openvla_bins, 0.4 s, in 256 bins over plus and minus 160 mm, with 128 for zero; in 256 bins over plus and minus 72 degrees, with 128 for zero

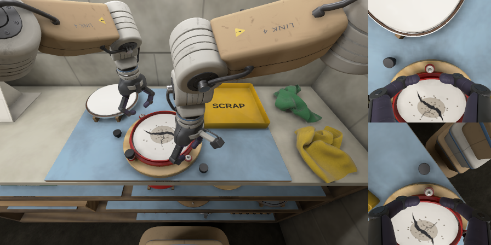R 13 90 460, 0 66 75, -66 57 -50, 34, tips 0 -26 130, 0 25 131. L -161 -44 578, 0 66 75, 71 -53 46, 35, tips 0 26 130, 0 -25 131. Base. Head 0 49. Camera 489, 0 -66 -75

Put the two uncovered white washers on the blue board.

128 128 128 128 132 132 70 128 128 128 128 128 128 129 128 129 128 128 128 70 128 128 128 128 128 128 128 128 128 128 128
